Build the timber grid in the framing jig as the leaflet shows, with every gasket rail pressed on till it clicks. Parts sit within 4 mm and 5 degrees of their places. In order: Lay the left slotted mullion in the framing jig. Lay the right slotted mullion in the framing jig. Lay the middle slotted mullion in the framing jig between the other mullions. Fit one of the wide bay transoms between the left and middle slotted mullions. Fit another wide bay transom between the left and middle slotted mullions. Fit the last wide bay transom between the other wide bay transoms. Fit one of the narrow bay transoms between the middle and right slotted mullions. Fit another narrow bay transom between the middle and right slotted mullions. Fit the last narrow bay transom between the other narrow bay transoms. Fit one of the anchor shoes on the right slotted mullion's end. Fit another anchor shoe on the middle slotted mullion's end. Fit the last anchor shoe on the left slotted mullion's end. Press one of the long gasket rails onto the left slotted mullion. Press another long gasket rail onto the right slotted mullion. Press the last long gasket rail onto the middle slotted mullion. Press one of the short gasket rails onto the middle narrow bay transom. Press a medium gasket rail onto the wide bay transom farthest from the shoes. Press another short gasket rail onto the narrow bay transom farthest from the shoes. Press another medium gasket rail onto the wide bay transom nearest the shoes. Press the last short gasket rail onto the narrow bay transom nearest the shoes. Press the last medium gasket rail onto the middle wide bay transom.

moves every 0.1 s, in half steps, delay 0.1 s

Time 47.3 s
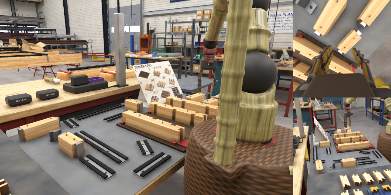C516 R593575565500600499599500487068e584451476

R567496560502538500500
R566496558502538498500
R566496558502538498500
R569500560502538500500
R571504563502536500500
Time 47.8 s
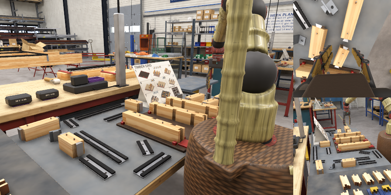C516 R610575582500600500589500454068e593463487

R571510563502532498500
R567520560502520498500
R554528546502510500500
R530532523
R509526507
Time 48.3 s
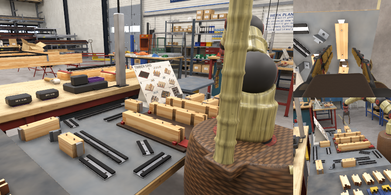C516 R628580598500600499575500434068e603485499

R497510496
hold
hold
R499498496502500500500
hold
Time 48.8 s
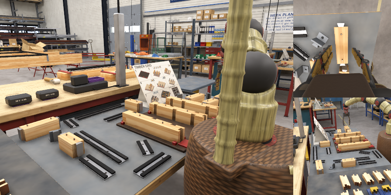C516 R629583599500600500575500434068e603488500

hold
R497512496
R497530496500500498500
R497546496
R498546498
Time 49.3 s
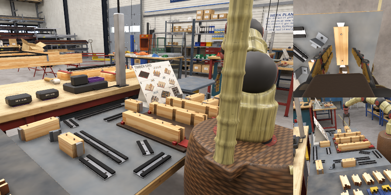C516 R629587599500600500575500434068e603489501

R497540496
R499526496502500500500
R499510496
hold
hold
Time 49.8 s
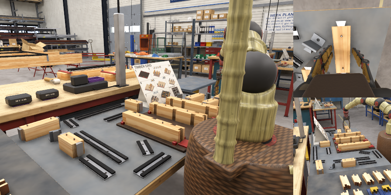C516 R629597599501600501575500434068e603494502

R500494498500500500469
hold
hold
hold
hold
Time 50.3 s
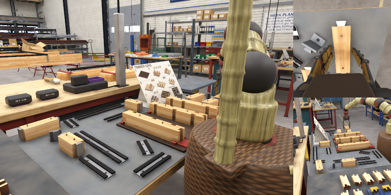C516 R629597600501600501575500434066e603494502

hold
hold
hold
hold
hold
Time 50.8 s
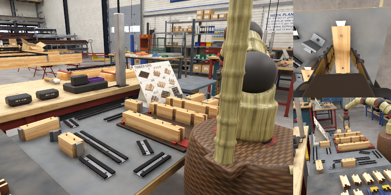C516 R629597600501600501575500434049e603494502

hold
hold
hold
R499476496
R499450496
R500414498
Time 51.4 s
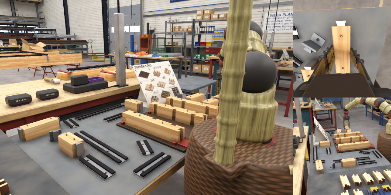C516 R629596599501600500575500434049e603494502

R497392492
R486390476
R470402456
R452428433
R439454415
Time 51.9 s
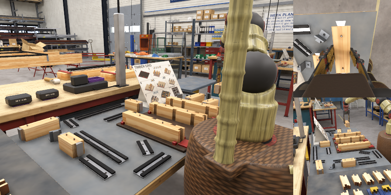C516 R626573595501600501575500434049e601476495

R434476406
R433484404496500503500
R433490404
R433494404496500503500
R431494404
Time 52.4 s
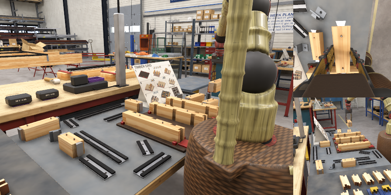C516 R610567572501600501575500434049e591453478

R433494404496500503500
R433494404
R433496404
R432494406
R432494406496500503500
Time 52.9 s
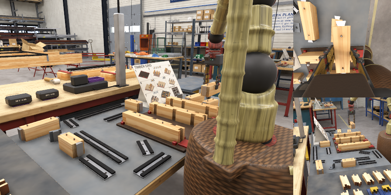C516 R592567547500600500575500434049e583439460

R433494404
R433496404
R433496404
R433494404496500503500
R434494406
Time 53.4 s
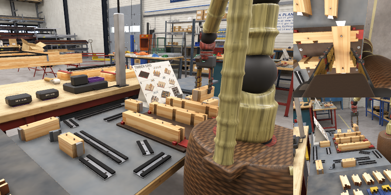C516 R574567523499600499575500434049e576431443

R432496406496500503500
R432496406
R431496404
R433500404496500503500
R434504406
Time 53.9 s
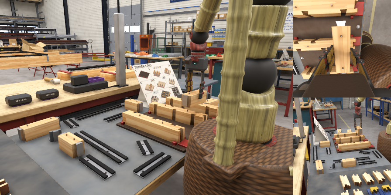C516 R557567498498600498575500434049e571425425

R439514415
R449524427
R470532454
R489532482499500504500
R500518498
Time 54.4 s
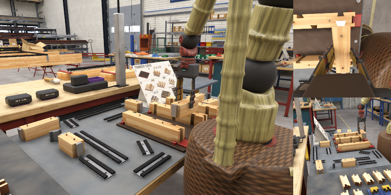C516 R543573478498600497575499434049e569425417

hold
hold
hold
hold
R502502500
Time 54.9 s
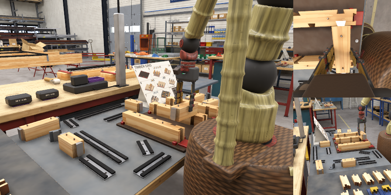C516 R542575478496600496575500434049e569426418

R502506502
R502508500
R502506500
R504506499
R504506501
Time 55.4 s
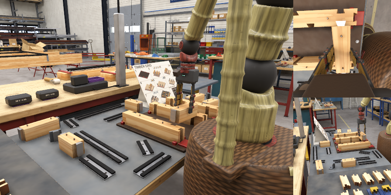C516 R542578478496600496575500434049e568426420

R504504501
R504502501502500498500
R502502500504500497500
R500504498505500495500
R499506496505500495500
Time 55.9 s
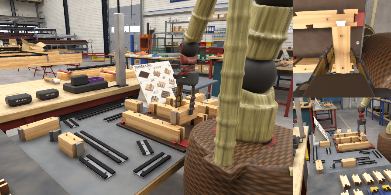C516 R543580478498600497575500434049e567427422

R499506496504500497500
R501502496502500500500
hold
hold
hold
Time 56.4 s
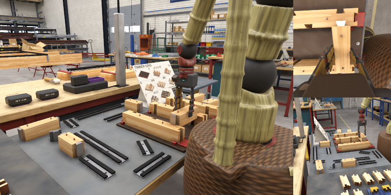C516 R543582478500600500575500434049e566427422

R500496500
hold
R502502500
R502514500
R502524500500500498500
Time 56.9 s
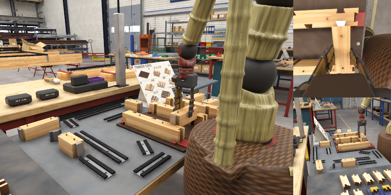C516 R542583478500600500575500434049e566428423

R502530500
R502532498
R502530498
R502524500
R502518500
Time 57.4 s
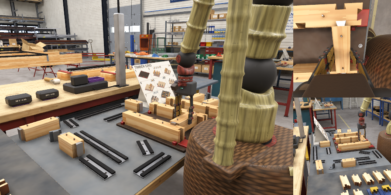C516 R542592478501600500575499434049e563432430

R502510500502500502514
hold
hold
hold
hold
